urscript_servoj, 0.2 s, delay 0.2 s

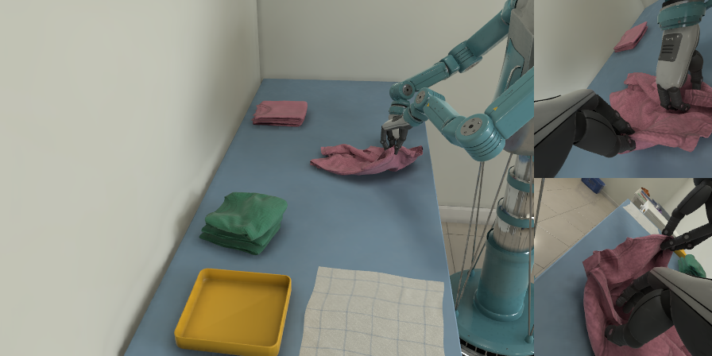R joints 33 30 -56 80 71 -52 -51, 414 -111 32, 0 0 -100, 21 98 0, 32, tips 15 23 125, 21 71 125, 4 70 126. L joints 48 25 -78 103 20 -66 55, 434 24 122, 0 0 -100, -91 42 0, 0, tips 14 -39 125, 22 -49 125, 4 -49 126. Torso joints 431. Base. Camera 527 1619 966, 17 -84 -52, -98 -18 -4
servoj([0.5755, 0.5264, -0.9772, 1.4048, 1.2345, -0.9012, -0.8882]) # right
rq_move(170) # right
set_thumb([0.015, 0.023, 0.125]) # right
set_index([0.021, 0.071, 0.125]) # right
set_middle([0.004, 0.070, 0.126]) # right
servoj([0.8422, 0.4371, -1.3618, 1.7929, 0.3493, -1.1585, 0.9522]) # left
rq_move(255) # left
set_thumb([0.014, -0.039, 0.125]) # left
set_index([0.022, -0.049, 0.125]) # left
set_middle([0.004, -0.049, 0.126]) # left
set_torso([0.431])
set_base([0.000, 0.000, 0.0000])

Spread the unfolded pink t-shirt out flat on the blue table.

rq_move(204) # right
set_thumb([0.015, 0.030, 0.125]) # right
set_index([0.021, 0.063, 0.125]) # right
set_middle([0.004, 0.063, 0.126]) # right
set_thumb([0.020, -0.076, 0.106]) # left
set_index([0.017, -0.025, 0.112]) # left
set_middle([0.005, -0.035, 0.119]) # left
